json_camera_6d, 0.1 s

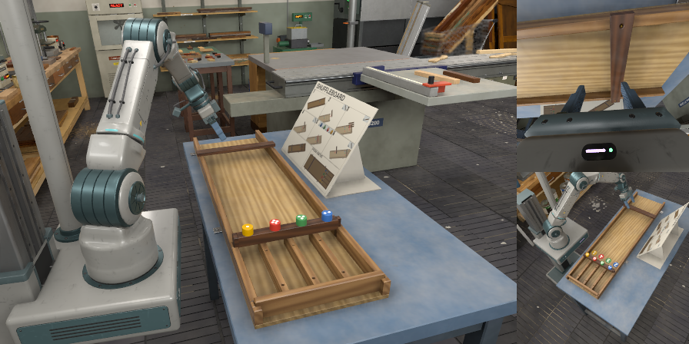R -133 -136 1351, 46 75 48, -26 -40 88, 67. Base. Camera 1419, -3 -91 -42
{"arm": {"position": [-0.133, -0.136, 1.351], "rotation": [-0.848, 0.530, -0.010, -0.260, -0.399, 0.879], "gripper": 0.067}, "base": [0.000, 0.000, 0.000]}

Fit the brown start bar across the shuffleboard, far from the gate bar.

{"arm": {"position": [-0.140, -0.146, 1.319], "rotation": [-0.849, 0.528, -0.010, -0.257, -0.397, 0.881], "gripper": 0.067}, "base": [0.000, 0.000, 0.000]}
